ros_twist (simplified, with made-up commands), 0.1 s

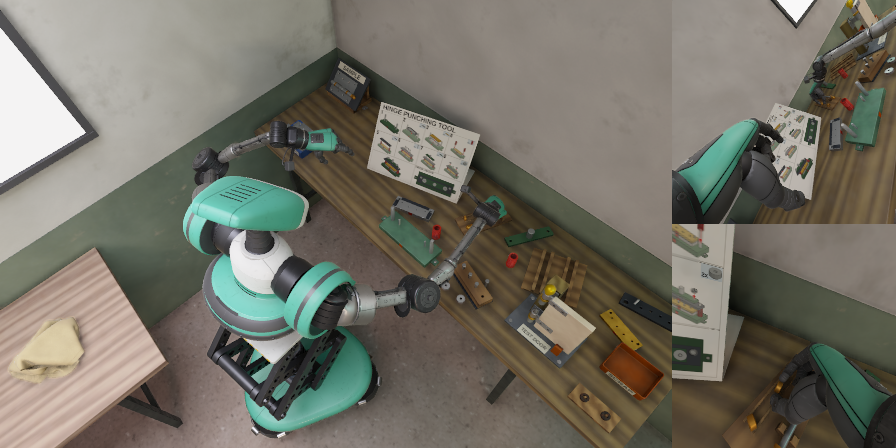R 732 -311 25, 6 33 -94, 98 -19 -1, 11, tips 17 27 123, 16 62 124, 7 43 73, -10 40 64, -22 39 58. L 487 102 275, 36 -12 -92, -60 73 -33, 54, tips 15 1 124, 15 -93 125, 6 -44 74, -10 -40 66, -22 -39 59. Base. Camera -177 -625 1402, 35 42 -84, 64 -76 -11

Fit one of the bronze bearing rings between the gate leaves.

right_twist: {linear: {x: 0.000, y: 0.000, z: 0.000}, angular: {x: 0.00, y: 0.00, z: 0.00}}
right_gripper: {position: 0.000}
right_thumb: {thumb_x: -0.006, thumb_y: -0.082, thumb_z: 0.025}
right_index: {index_x: -0.010, index_y: 0.083, index_z: 0.022}
right_middle: {middle_x: 0.000, middle_y: 0.000, middle_z: 0.000}
right_ring: {ring_x: 0.000, ring_y: 0.000, ring_z: 0.011}
right_little: {little_x: 0.000, little_y: 0.000, little_z: 0.000}
left_twist: {linear: {x: 0.000, y: 0.000, z: 0.000}, angular: {x: 0.00, y: 0.00, z: 0.00}}
left_gripper: {position: 0.054}
left_thumb: {thumb_x: 0.000, thumb_y: 0.000, thumb_z: 0.000}
left_index: {index_x: 0.000, index_y: 0.000, index_z: 0.000}
left_middle: {middle_x: 0.000, middle_y: 0.000, middle_z: 0.000}
left_ring: {ring_x: 0.000, ring_y: 0.000, ring_z: 0.000}
left_little: {little_x: 0.000, little_y: 0.000, little_z: 0.000}
cmd_vel: {linear: {x: 0.000, y: 0.000}, angular: {z: 0.00}}
